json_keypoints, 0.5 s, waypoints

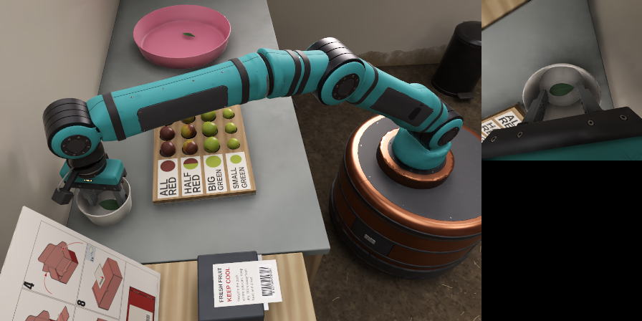R 990 431 24, -1 0 -100, 99 -10 -1, 55. Camera 703 902 721, -1 -64 -77, -100 1 0
{"arm": {"points": [991.5, 431.8, 144.2, 953.0, 435.3, 24.6, 1027.4, 427.5, 23.8]}}

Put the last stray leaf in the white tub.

{"arm": {"points": [985.1, 400.7, 217.4, 947.3, 404.3, 97.5, 1021.6, 395.8, 97.2]}}
